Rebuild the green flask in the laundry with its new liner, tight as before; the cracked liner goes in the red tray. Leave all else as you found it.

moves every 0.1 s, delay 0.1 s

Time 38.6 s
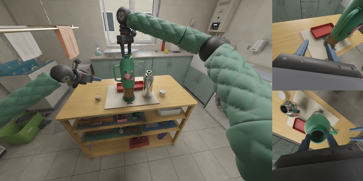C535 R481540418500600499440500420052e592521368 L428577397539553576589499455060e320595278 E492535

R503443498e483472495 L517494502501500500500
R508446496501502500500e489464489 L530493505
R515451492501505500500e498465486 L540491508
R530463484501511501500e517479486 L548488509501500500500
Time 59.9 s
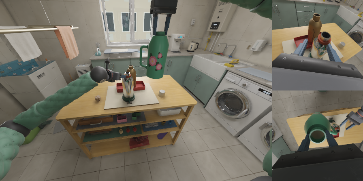C535 R526508394500600500403500474052e631490334 L466577410537542583591500459066e344604311 E492535

R451500524500486500500e448498531 L459535492499493500500
R451502524501486500500e447500530 L459535491499493500500
R452505523501486500500e448504529 L459534492499493500500
R452508523500486500500e447507528 L459535492499493501500
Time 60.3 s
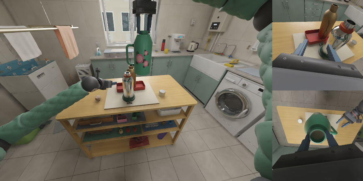C535 R505508405500600500411500454052e611488345 L448591407529544585595499468066e334609294 E492535

R454509523500486500500e448508525 L459535492499493501500
R460509521501488501500e452509522 L460535491499494500500
R471506514501491501500e463509516 L461534491499494500500
R482503509500494500500e471507512 L461534492499493501500
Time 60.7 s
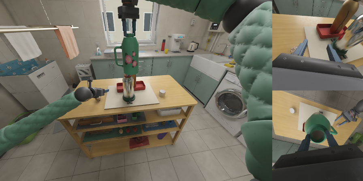C535 R486513415500600500422500437052e593490354 L431607404520545587597499478066e326611277 E492535

R492500504500497500500e481505508 L463531492499493501500
L467528493499494501500
L475522494499496500500
L483515496500497500500
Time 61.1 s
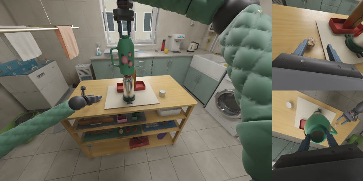C535 R480514418500600500426500433052e587491356 L415621401512547588599500487066e321611264 E492535

L491507498
hold
hold
hold
